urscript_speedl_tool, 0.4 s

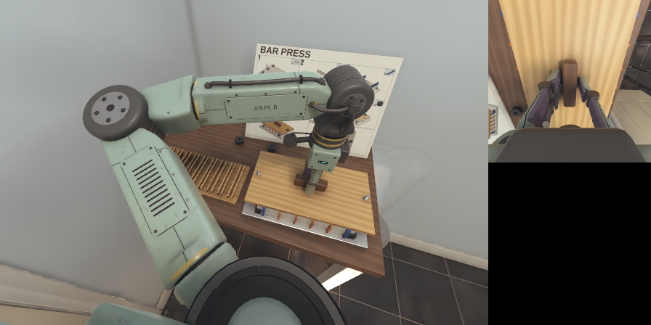R 171 424 297, 3 100 -1, -28 0 -96, 31. Base. Head 14 50. Camera 1344, 0 76 65, 100 0 0

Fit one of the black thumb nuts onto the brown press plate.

speedl(in_tool([0.000, -0.002, -0.037, 0.00, 0.00, -0.02]), a=5)
rq_move(185)
set_base([0.000, 0.000, 0.000])
set_head([0.00, 0.00])
